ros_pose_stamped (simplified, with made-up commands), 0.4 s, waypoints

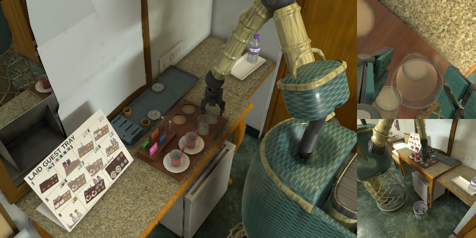R 587 -288 846, 7 -14 -99, -87 -50 1, 74. Base. Camera -113 799 2178, 44 -52 -74, -76 -65 0
pose: {position: {x: 0.5873, y: -0.2881, z: 0.8460}, orientation: {x: 0.864, y: -0.498, z: 0.066, w: 0.042}}
gripper: {position: 0.0739}
base: {forward: 0.0000, left: 0.0000, turn_left: 0.000}

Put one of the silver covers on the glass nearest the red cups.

pose: {position: {x: 0.5871, y: -0.2882, z: 0.8544}, orientation: {x: 0.864, y: -0.498, z: 0.066, w: 0.042}}
gripper: {position: 0.0738}
